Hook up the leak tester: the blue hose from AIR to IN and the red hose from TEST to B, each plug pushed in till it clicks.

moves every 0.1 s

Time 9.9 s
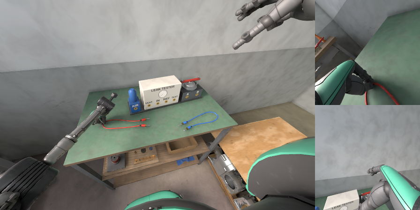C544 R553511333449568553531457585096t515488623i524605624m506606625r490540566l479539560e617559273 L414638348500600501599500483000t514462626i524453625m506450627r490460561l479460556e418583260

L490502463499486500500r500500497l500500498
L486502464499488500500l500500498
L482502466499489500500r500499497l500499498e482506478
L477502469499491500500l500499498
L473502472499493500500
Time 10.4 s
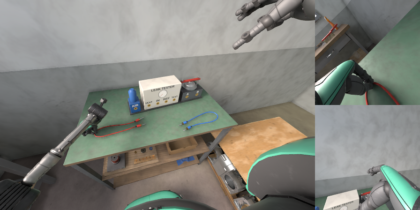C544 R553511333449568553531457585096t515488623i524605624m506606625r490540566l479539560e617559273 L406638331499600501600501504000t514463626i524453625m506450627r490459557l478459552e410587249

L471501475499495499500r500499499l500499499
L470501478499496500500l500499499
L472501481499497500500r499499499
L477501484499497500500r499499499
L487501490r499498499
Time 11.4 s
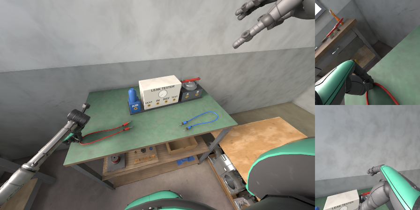C544 R553510333449568552531458585096t515489623i524602625m506605625r490540566l479539560e617559273 L392638320500600500599500512000t514463626i524453624m506450627r490457556l478458551e402587238

R481476505495493500500t500512501i500486501m500488500 L499500499t501501498i501488501m501490498r500501504l501501503
R472466507493489499500t500512500i500488500m500488500 Lt501511499i500482501m500483499r500503507l501502507
R466464509492486500500t500511500i500489500m500488500 L499498499t501514499i502479500m500483499r500502508l501501504
R461480510491485500500t500512500i500489500m500488500 L499492499i500485499m500490500l500501502
R459501510491484500500t500514500i500489500m500488500 L500484500t500505500i499494500r500500502l500500502
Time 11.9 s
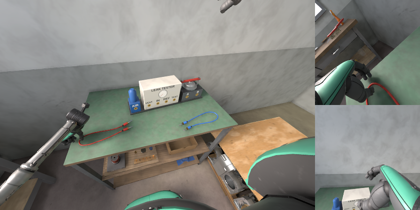C544 R536497336441575530510470595060t515508624i524582626m506585625r490540566l479539560e623523266 L392636319500600500599500512027t515474624i524432625m506432625r490460565l478460557e402587238

R461523511491484499500t500512500i500488500m500488500 L501476501501501500500t500501500r500500501
R465538511492485499500t500511500i500488500m500488500 L502470504503503500500r500500501e491491499
R469547510493487499500t500510500i500494500m500488500 L504471509507507501500i500501500l500500501
R472550508494489499500t500508500i500495500m500495500 L506474513511510501500
R475552506495490498500t500503500m500496500e494498513 L508478514514512500500
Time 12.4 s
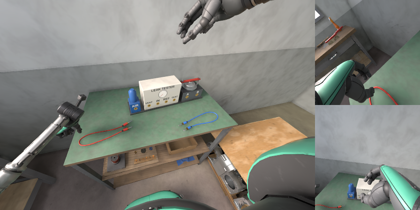C544 R519519340439579505487483598030t515524624i524569626m506570625r490540566l479539560e619512267 L393622324499599512600501501027t515474624i523432625m506432625r490460566l478460559e398584236

R477553505495491497500i500499500m500499500e493496514 L508479514514513499500l501501501
R479554505496492496500t501508498i500495498m500494498r500500499l500500499 L510480513513514498500
R480555505497492496500t500502500i500500499m500499500 L513480513513515498500
R482556504497493496500t500507499i500497499m500497499 L517481511512516498500
R484556503498494496500t499497501i500502501m500502501 L520482508510517497500
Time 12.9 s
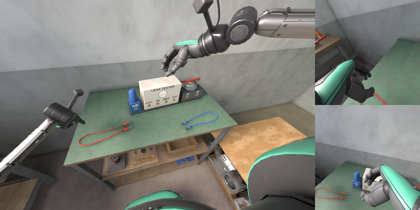C544 R508547342446583492472491596022t515529624i524566624m506566625r490540566l479539559e614507275 L401611332509594534596500474027t515474624i523432625m506432625r490460566l479461560e394582229

R486556503498495496500 L523483505508518497500
R487556503499495496500 L526484503507518497500e491493489
R488556503499496496500t500499500 L530485501506518497500
R488556503499496496500 L532486498505519497500
R487557503499495495500 L534488494505519496500
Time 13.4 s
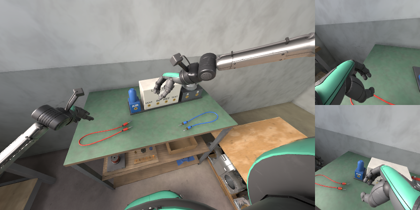C544 R502577343453587485463496593026t515526624i524567625m506568625r490540566l479539559e603502287 L416603332526589538582501443027t515474624i523432625m506432625r490460566l479461560e390579224

R487556503499495495500 L536491491505518495500
R488553502499496496500 L539494487506518495500
R490547502500496497500 L542496484506518494500
R493536501500497497500 L543498480506517493500
R495524501 L542499479506515492500e496496483
